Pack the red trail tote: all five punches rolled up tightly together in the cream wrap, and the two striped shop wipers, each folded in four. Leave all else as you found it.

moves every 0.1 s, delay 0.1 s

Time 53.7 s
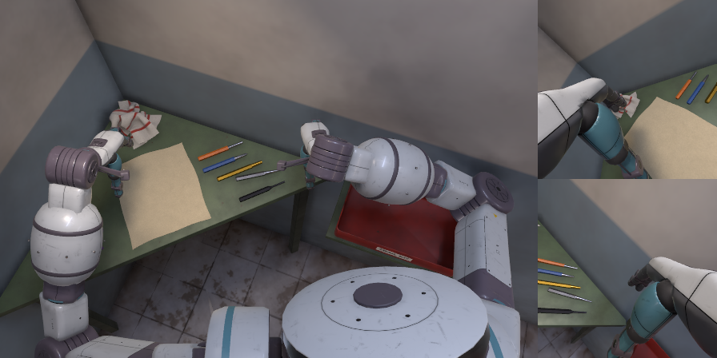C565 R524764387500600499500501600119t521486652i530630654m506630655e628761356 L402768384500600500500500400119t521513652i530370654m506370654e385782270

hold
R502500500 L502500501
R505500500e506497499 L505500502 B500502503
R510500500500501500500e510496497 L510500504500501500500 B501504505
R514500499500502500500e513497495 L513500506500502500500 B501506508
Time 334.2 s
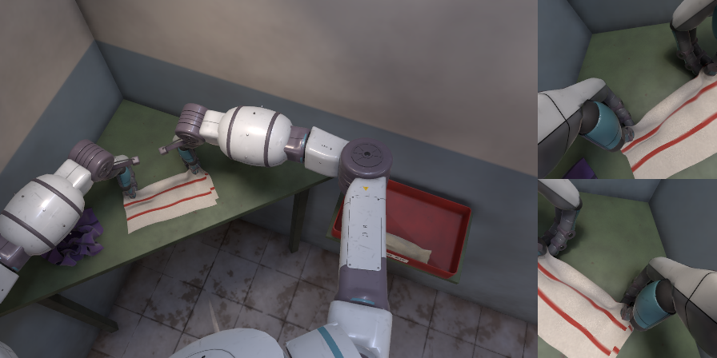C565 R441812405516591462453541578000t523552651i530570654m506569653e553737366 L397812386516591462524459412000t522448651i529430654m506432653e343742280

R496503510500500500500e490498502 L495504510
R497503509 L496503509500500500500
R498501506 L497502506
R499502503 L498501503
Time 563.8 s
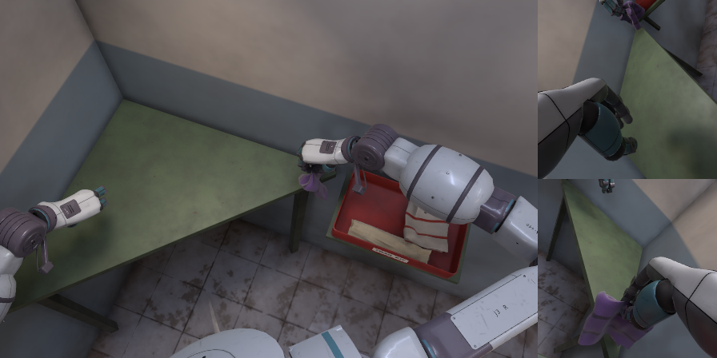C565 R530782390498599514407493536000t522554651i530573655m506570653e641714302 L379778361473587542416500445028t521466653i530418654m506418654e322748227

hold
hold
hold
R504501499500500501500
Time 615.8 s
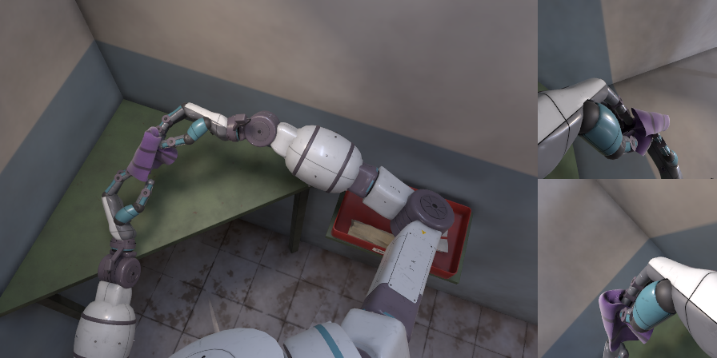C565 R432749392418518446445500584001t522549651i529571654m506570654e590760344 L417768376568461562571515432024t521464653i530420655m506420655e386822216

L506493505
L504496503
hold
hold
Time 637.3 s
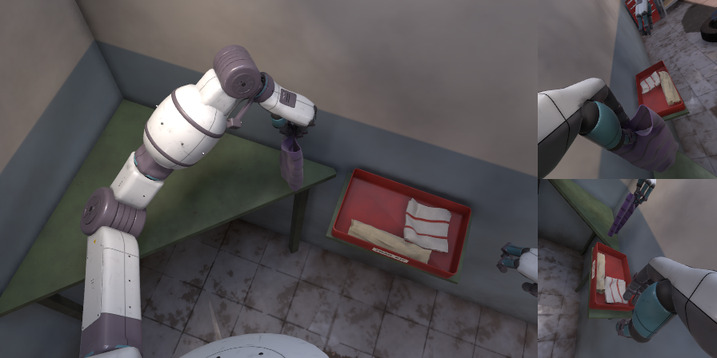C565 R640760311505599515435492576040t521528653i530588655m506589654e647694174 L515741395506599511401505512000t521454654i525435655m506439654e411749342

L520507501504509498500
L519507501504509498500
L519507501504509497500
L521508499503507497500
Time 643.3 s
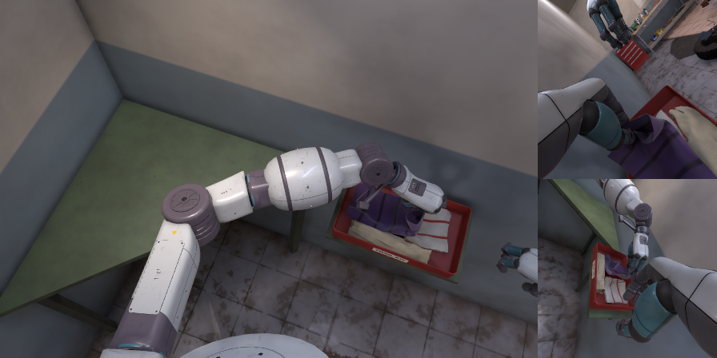C565 R639760311505599515435492576040t521528653i530588655m506589654e647694174 L604786364538592512415530543000t521454654i525435655m506439654e454751343

hold
hold
L499500500
hold
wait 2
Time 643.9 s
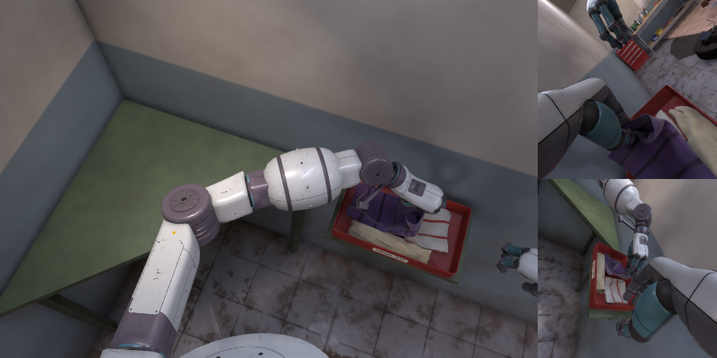C565 R639760311505599515435492576040t521528653i530588655m506589654e647694174 L604786364538592512415530543000t521454654i525435655m506439654e454751343

L497500502500500501500e498495502
L494499504e495490504
L490498507500500501500
L487499507499500502500
L486499508
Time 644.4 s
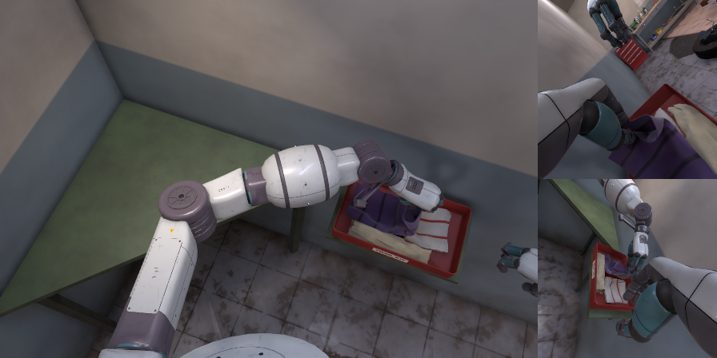C565 R640760311505599515435492576040t521528653i530588655m506589654e647694174 L602786365537592512414529543000t521454654i525435655m506439654e452748344

L486498509500499502500
L485499508500499503500
L485500507
L486501507501500502500
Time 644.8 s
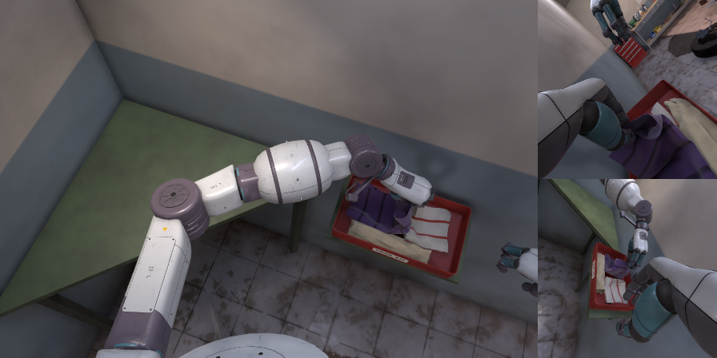C565 R639760311505599515435492576040t521528653i530588655m506589654e647694174 L596786368534593512413526542000t521454654i525435655m506439654e448747345

L486502508501500502500e489495502
L486501508501499502500e490492503
L485502507500499503500
L486503507
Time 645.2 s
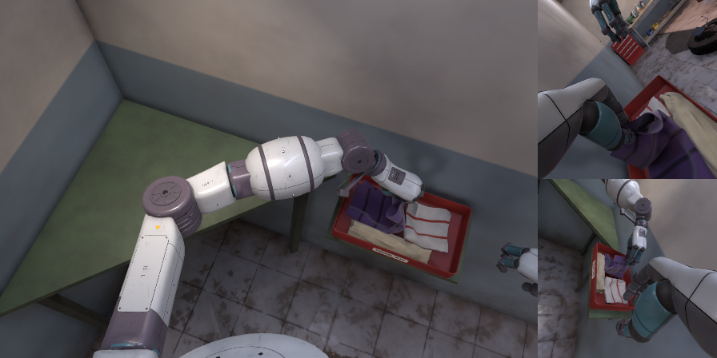C565 R640760311505599515435492576040t521528653i530588655m506589654e647694174 L590786372531594513412524541000t521454654i525435655m506439654e443745346

L486505507501500502500
L487506507501500503500
L487506506501499503500
L487507506501499503500
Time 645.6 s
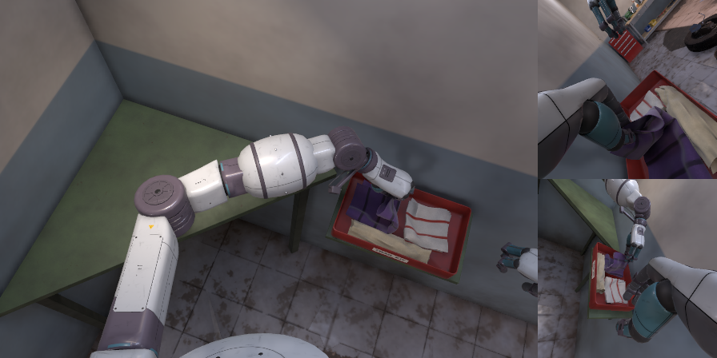C565 R639760311505599515435492576040t521528653i530588655m506589654e647694174 L584788374528595514411520541000t521454654i525435655m506439654e440745346

L486508506501499503500
L487507507501500503500
L488508506501500503500
L489510506501499503500e493496501
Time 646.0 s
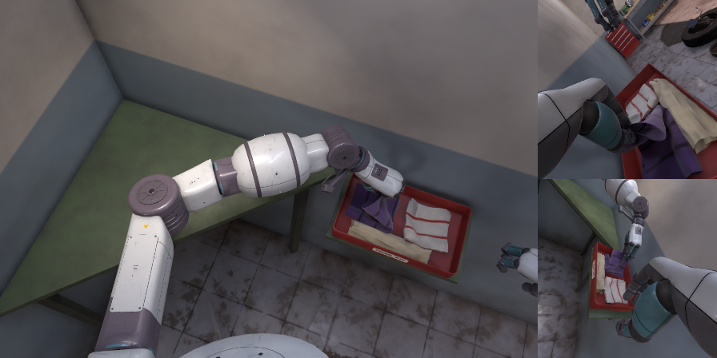C565 R639760311505599515435492576040t521528653i530588655m506589654e647694174 L578791377524596516410516540000t521454654i525435655m506439654e436744346

L490512505501499503500
L490512505502499503500
L491512504502499504500
L491512505502499504500
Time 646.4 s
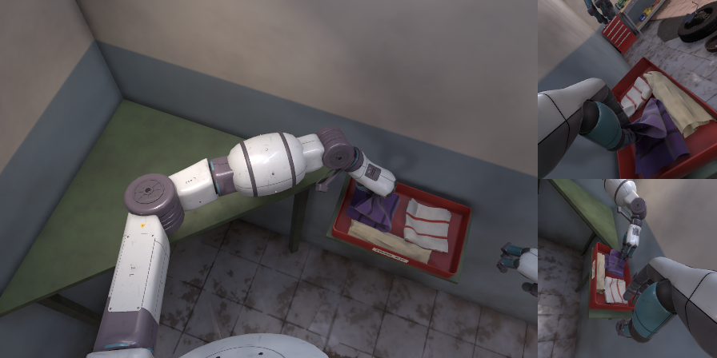C565 R640760311505599515435492576040t521528653i530588655m506589654e647694174 L573797380519596519409511539000t521454654i525435655m506439654e434743347

L492512504501499504500
L492515503501499503500
L494515502501499503500
L495516502501499503500
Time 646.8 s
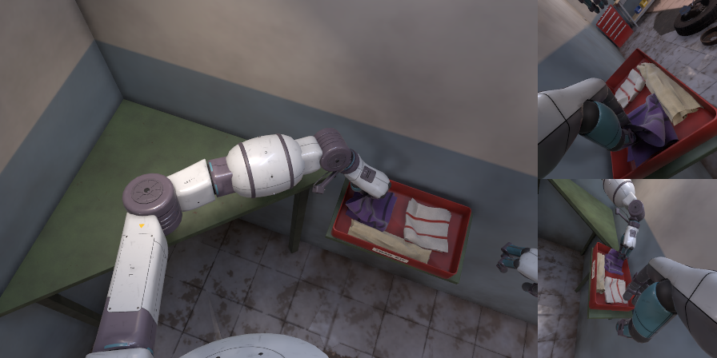C565 R640760311505599515435492576040t521528653i530588655m506589654e647694174 L570801381515597520408506538000t521454654i525435655m506439654e433744347

L495514502502499503500e501497501
L496512502502499503500
L497508501
L498505500500500501500
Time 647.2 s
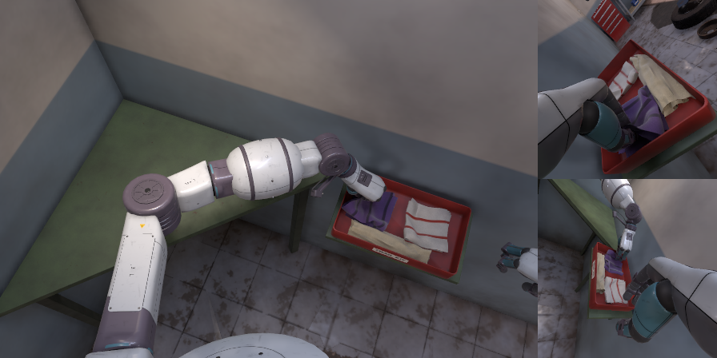C565 R640760311505599515435492576040t521528653i530588655m506589654e647694174 L567807382510597523407501537000t521454654i525435655m506439654e433744347

L499502500500500501500
hold
hold
L502497499500500499500
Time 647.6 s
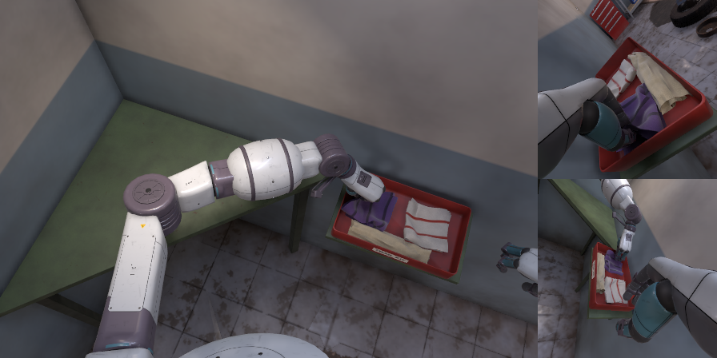C565 R639760311505599515435492576040t521528653i530588655m506589654e647694174 L567808382509597523407500537000t521454654i525435655m506439654e433744346

L504493498499501498500
L507489497499501498500
L509486497499501497500
L510483496499501496500
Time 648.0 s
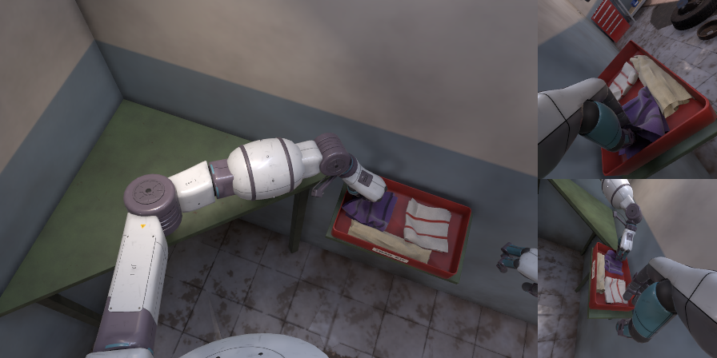C565 R639760311505599515435492576040t521528653i530588655m506589654e647694174 L568806382511597522407502538000t521454654i525435655m506439654e434744346

L510484496498501496500
L512486495498501496500
L514489495498501496500
L514491494498501496500e506501500
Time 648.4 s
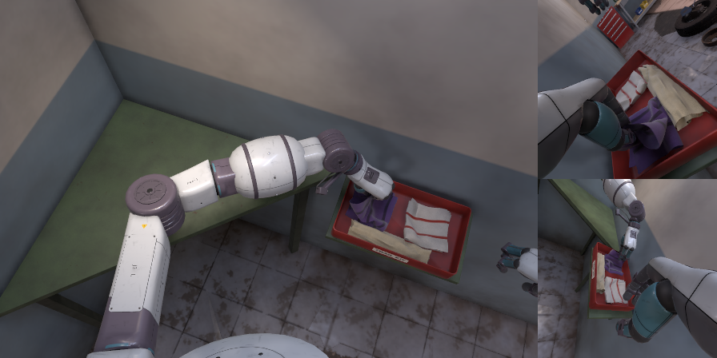C565 R639760311505599515435492576040t521528653i530588655m506589654e647694174 L573799380517597519408508539000t521454654i525435655m506439654e435744346

L514490494498501495500e506501500
L515489494498501495500
L515491493499501495500
L516495493498501495500
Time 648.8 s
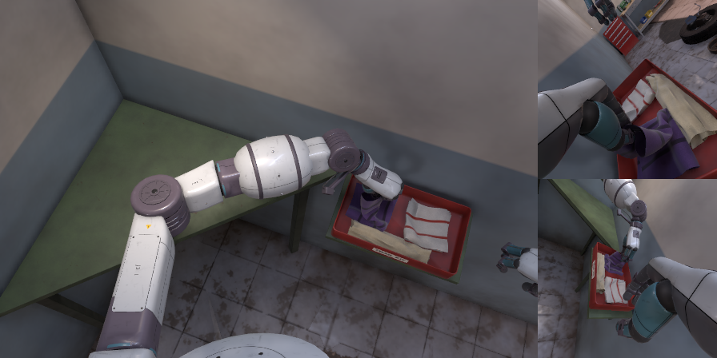C565 R639760311505599515435492576040t521528653i530588655m506589654e647694174 L580794377524596516410516540000t521454654i525435655m506439654e439745346

L516498493498502495500
L514499494498501496500
L509500496499501497500
L502501499
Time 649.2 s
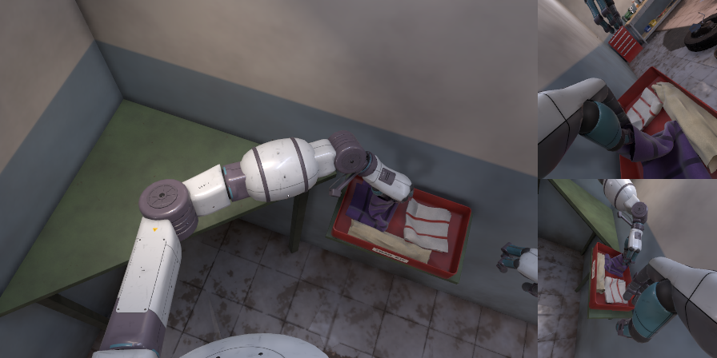C565 R640760311505599515435492576040t521528653i530588655m506589654e647694174 L586793374529595513411522541000t521454654i525435655m506439654e442749345

L496503501501500500500
L492504503501499501500
L489505504501499502500
L488506505501499503500
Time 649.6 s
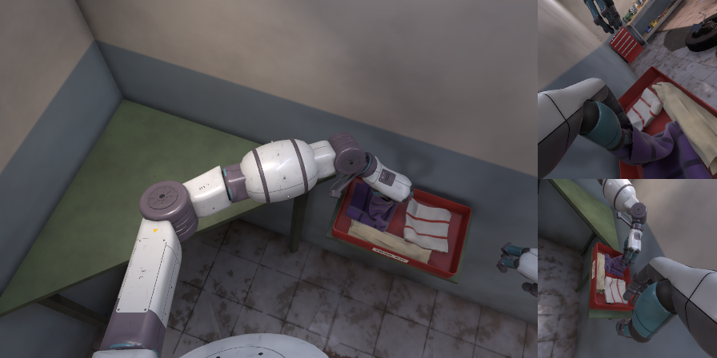C565 R639760311505599515435492576040t521528653i530588655m506589654e647694174 L585794374530594514412522541000t521454654i525435655m506439654e441749345

L488506506501500503500e493494502
L488506506501500503500
L488506506501499503500
L490508504501499503500
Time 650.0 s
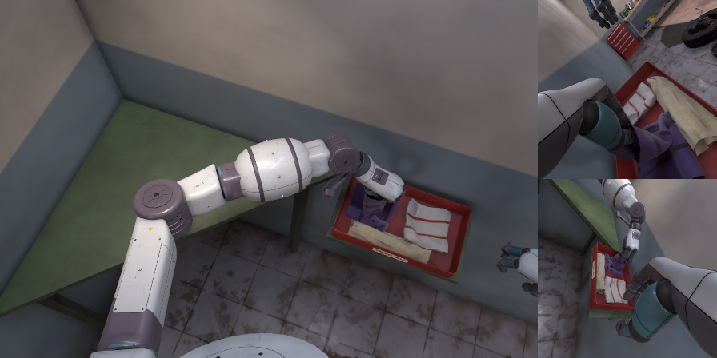C565 R640760311505599515435492576040t521528653i530588655m506589654e647694174 L580797377526595515410518541000t521454654i525435655m506439654e438748345

L491510504501499503500
L492511504501499504500
L492511504501499504500
L493511503501499503500
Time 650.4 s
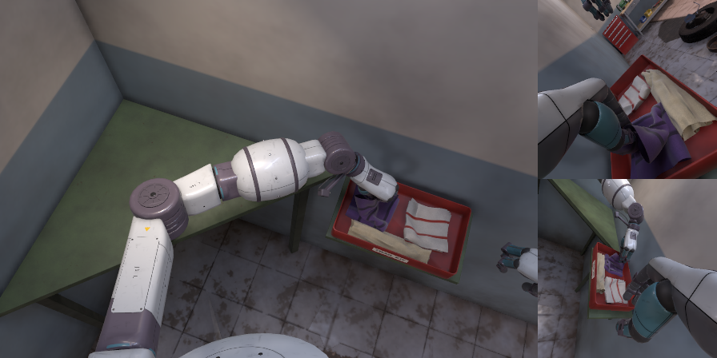C565 R639760311505599515435492576040t521528653i530588655m506589654e647694174 L576801379521596517409513540000t521454654i525435655m506439654e436747346

L493512503501499502500
L494513502
L494513502501500501500
L495511502e498501500
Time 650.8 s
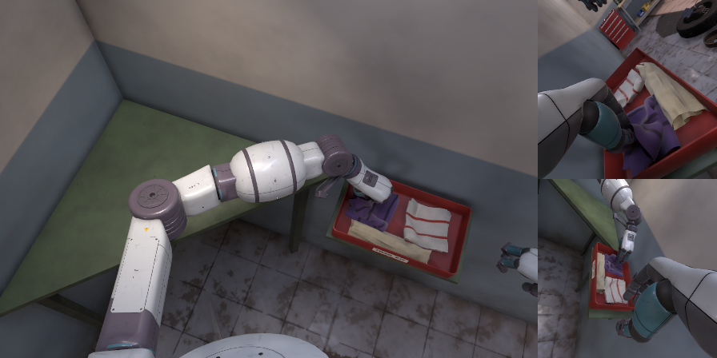C565 R639760311505599515435492576040t521528653i530588655m506589654e647694174 L573807380518597519408510539000t521454654i525435655m506439654e435749345

L497508502
L499504501500500501500
hold
hold
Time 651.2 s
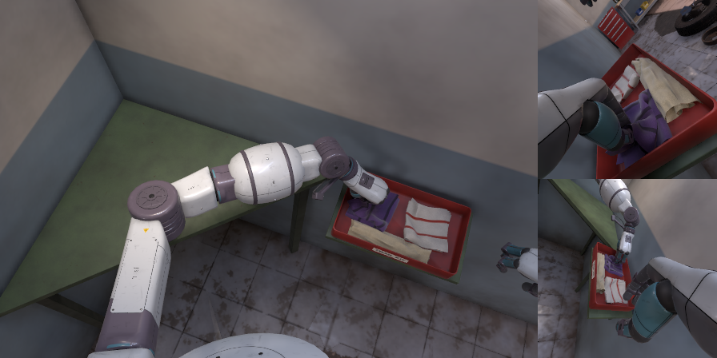C565 R639760311505599515435492576040t521528653i530588655m506589654e647694174 L572809380517597519408508539000t521454654i525435655m506439654e435749345

hold
hold
L498500499500499499500
L496500499500497499500
L494500499500495499500
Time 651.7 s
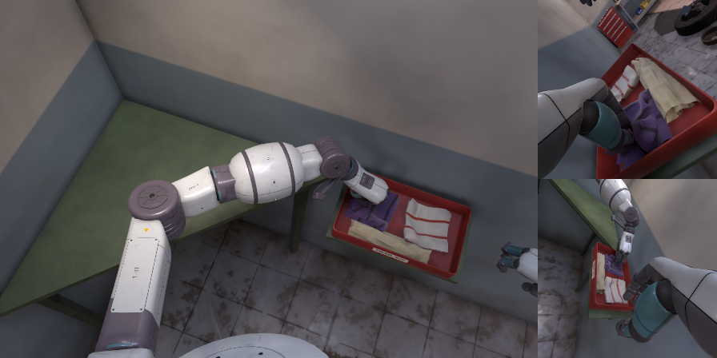C565 R640760311505599515435492576040t521528653i530588655m506589654e647694174 L572809380517597519408509538000t521454654i525435655m506439654e434749345

L493499498499495499500
L492500498499494498500
L492501498499494498500
L493501498500495499500
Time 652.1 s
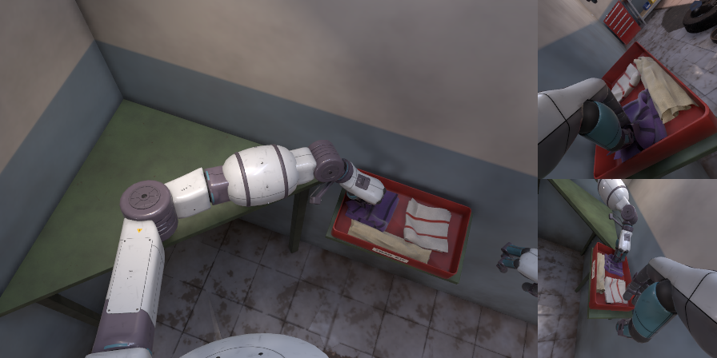C565 R640760311505599515435492576040t521528653i530588655m506589654e647694174 L569809380517597520406510531000t521454654i525435655m506439654e429749345

L495500499500497499500
L498500500500498499500
hold
L500500500
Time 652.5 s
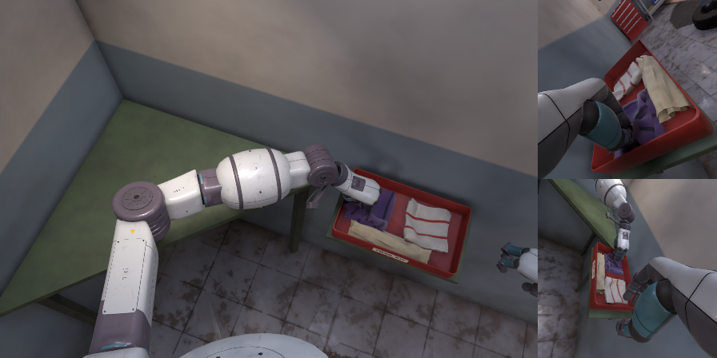C565 R639760311505599515435492576040t521528653i530588655m506589654e647694174 L567809379518596520404512526000t521454654i525435655m506439654e426749344

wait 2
L500501499
L499502498
L499503497
L499503497
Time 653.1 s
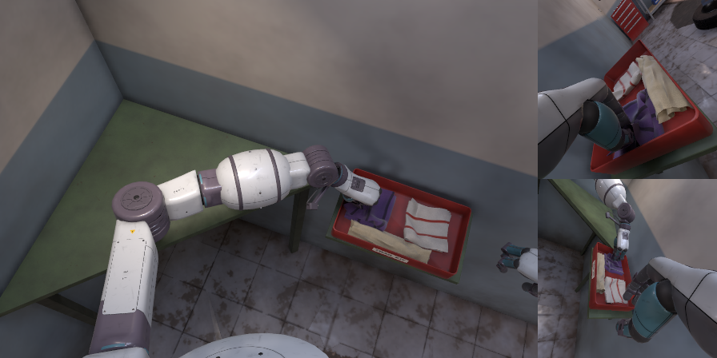C565 R640760311505599515435492576040t521528653i530588655m506589654e647694174 L567810379518596521404512526000t521454654i525435655m506439654e425750344

hold
L500501499
hold
hold
Lt503474489i504519492m501506496
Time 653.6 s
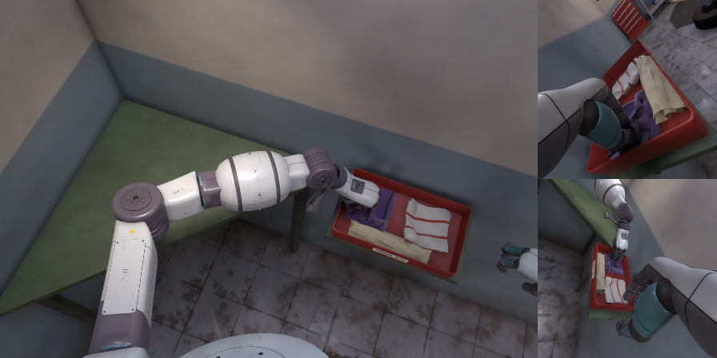C565 R640760311505599515435492576040t521528653i530588655m506589654e647694174 L566810378518596521404512526000t521454654i525435655m506439654e425750344

Lt502488495i504507497m500496499
Lt499504499i502489501m500484501
Lt497510500i498490499m500486501
Lt498512501i499486499m500486501
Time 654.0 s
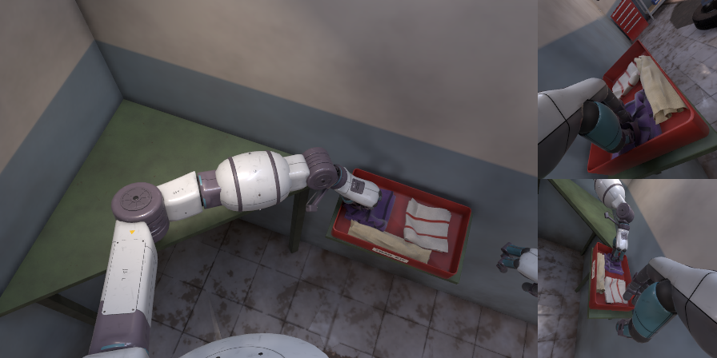C565 R639760311505599515435492576040t521528653i530588655m506589654e647694174 L566810378518596521404512526004t522454652i530430655m506430654e425750344

Lt499507500i500492499m500493500
Lt500502500i500496500
hold
Lt500502500
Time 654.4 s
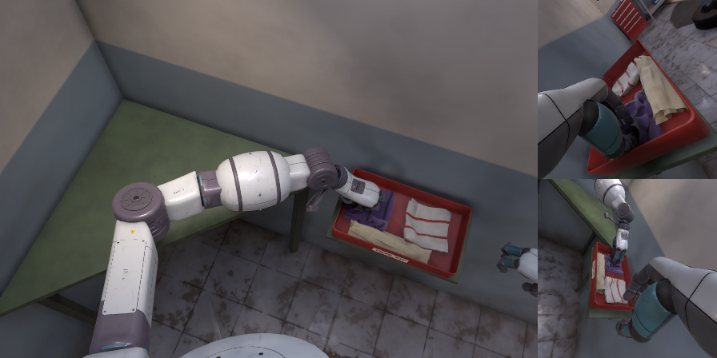C565 R640760311505599515435492576040t521528653i530588655m506589654e647694174 L567810378518596521404512526021t521462653i530420654m506420654e425750344

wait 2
Lt500503501
Lt500504501
L498497501
L497491502t500504501
L494483503500500500500e494488503
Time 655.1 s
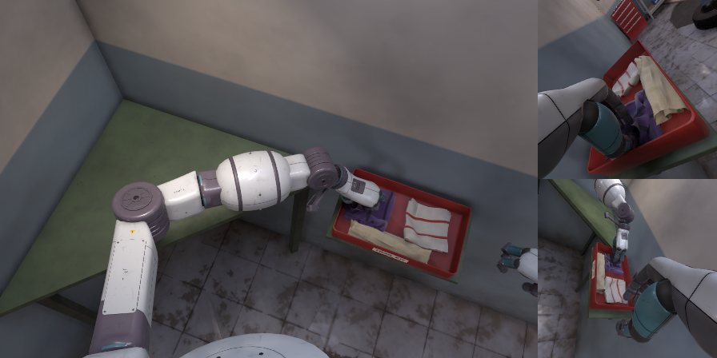C565 R640760311505599515435492576040t521528653i530588655m506589654e647694174 L566810378517596521404512526022t522462653i529420654m506420654e425750344

L491476503t500504500e491484504
L488472503t500504500i500499500m500499500e488483503
L487472503t500501500e487486502
L485473503t500499500i500499500m500499500e486486501
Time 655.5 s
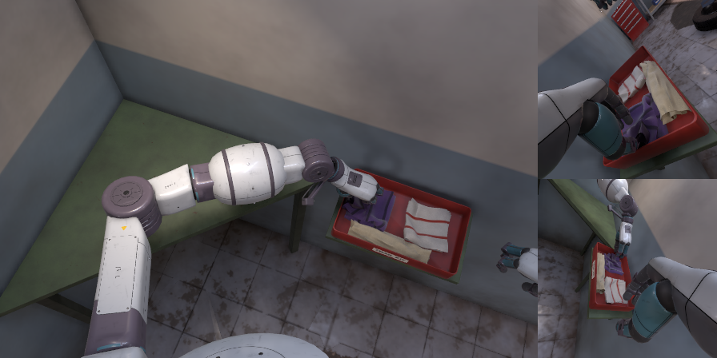C565 R639760311505599515435492576040t521528653i530588655m506589654e647694174 L562800379518596521404512526026t521467653i530420654m506420654e422744345

L482476502m500499500e483488500
L481476502t500500499i500499500m500498500e482487500
L479477502
L479477501t500501500i500498500
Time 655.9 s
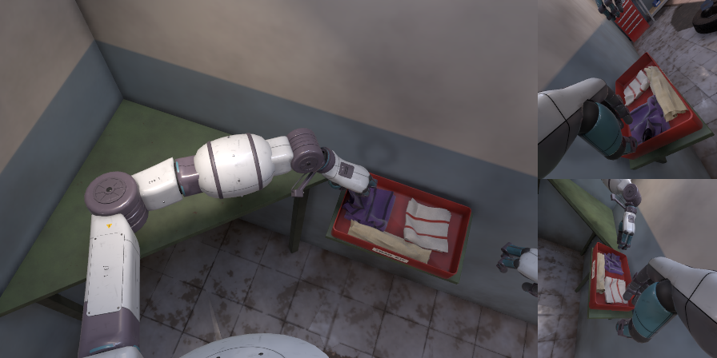C565 R640760311505599515435492576040t521528653i530588655m506589654e647694174 L555790380518596521404512526027t522466653i530419654m506418654e414739345

L479477502
L482479501t500501500m500499500
L486484501t500501500
L492491501
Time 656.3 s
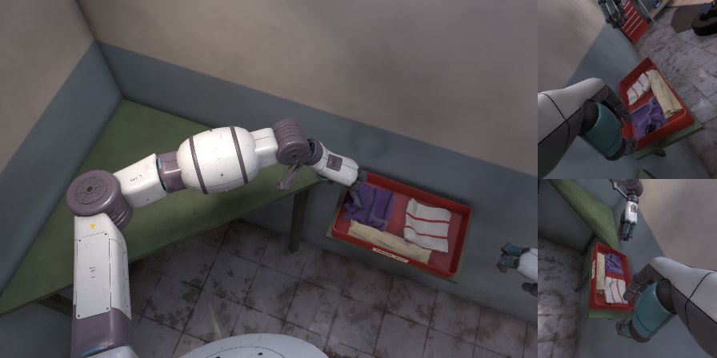C565 R639760311505599515435492576040t521528653i530588655m506589654e647694174 L546780381518596521404512526030t521467653i530417654m506417654e405734344

L496496501
hold
hold
hold
L507505501501501500500
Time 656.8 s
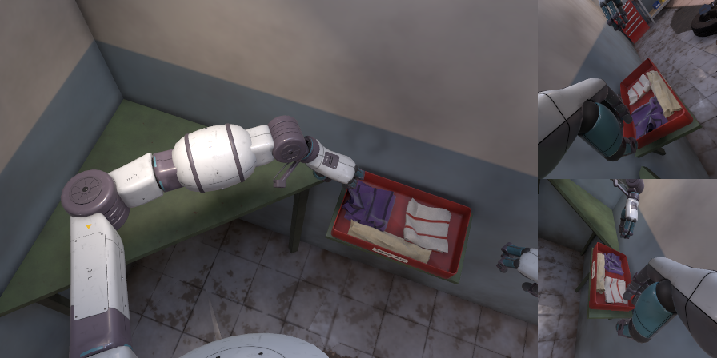C565 R640760311505599515435492576040t521528653i530588655m506589654e647694174 L545779381518596521404512526030t521467653i530417654m506417654e405734344

L516511502502503499500e514504503
L526519502503505498500
L531522504504506497500
L534525504505507496500
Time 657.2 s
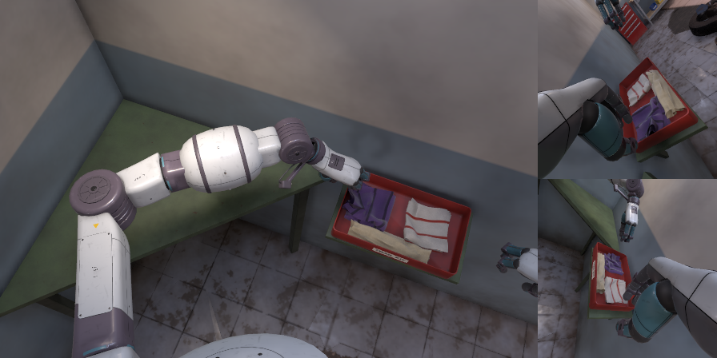C565 R639760311505599515435492576040t521528653i530588655m506589654e647694174 L551783382520595522405513530030t521467653i530417654m506417654e410736345

L534525504505507496500
L531528504504506497500e529520499
L527530506504504497500e526519498
L519534508503502498500e521520496
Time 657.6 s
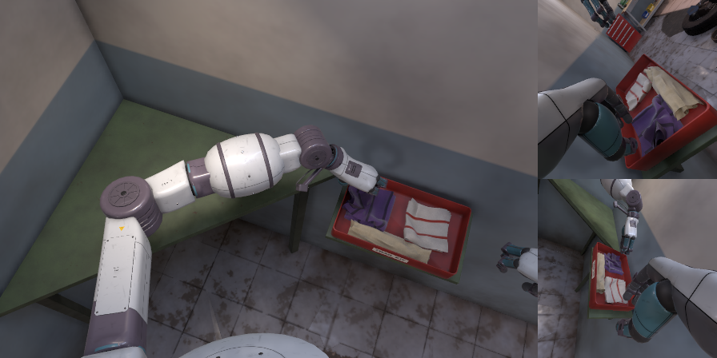C565 R639760311505599515435492576040t521528653i530588655m506589654e647694174 L565794383526593525409515540030t521467653i530417654m506417654e423745345

L512538507e517522494
L506533506e511518495
L502525503e505514496
L500513500e502507498
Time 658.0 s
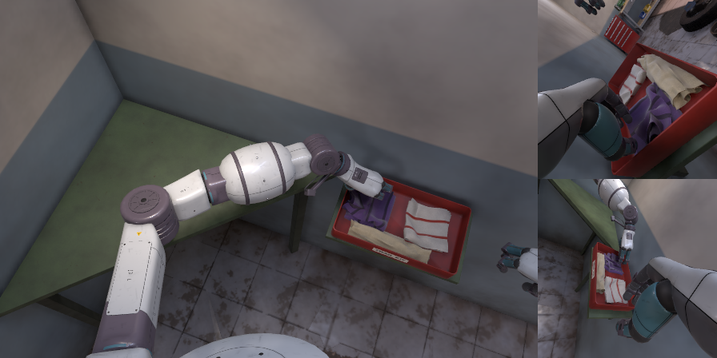C565 R640760311505599515435492576040t521528653i530588655m506589654e647694174 L571808386528592527410515542030t521467653i530417654m506417654e430753343

hold
L498502501
Lt501503501
hold
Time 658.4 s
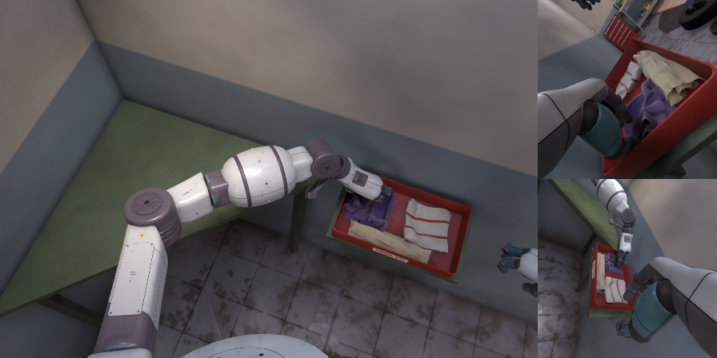C565 R640760311505599515435492576040t521528653i530588655m506589654e647694174 L572811386528592527410515542028t521465653i530417654m506417654e431755343

L502501500t501504501
L505502499
L506504499t501503500
L504505499t500500499
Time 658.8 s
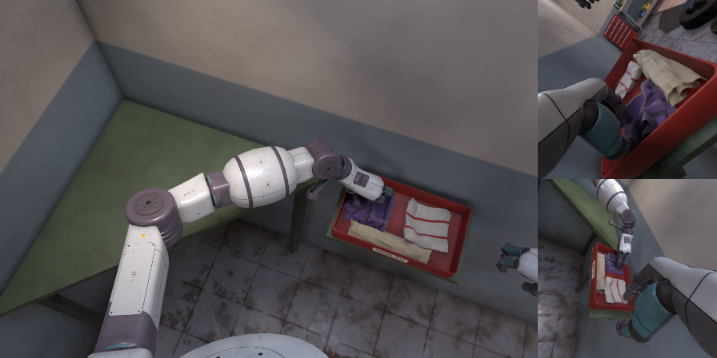C565 R639760311505599515435492576040t521528653i530588655m506589654e647694174 L573812386528592527410515542031t521468654i530417654m506417654e432755343

L502504499
Lt500499500
Lt500499500
hold
Lt500499500
L502501500
L504501500
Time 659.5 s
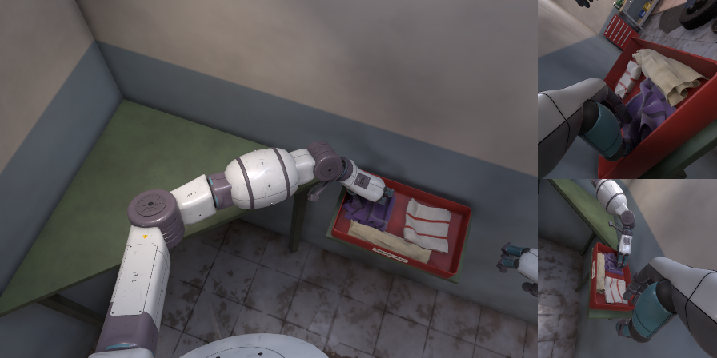C565 R639760311505599515435492576040t521528653i530588655m506589654e647694174 L574813386528592527410515542030t521468653i530417654m506417654e433756342

L506501500
L508501500t501499500
L509501499t501499501
L509501499
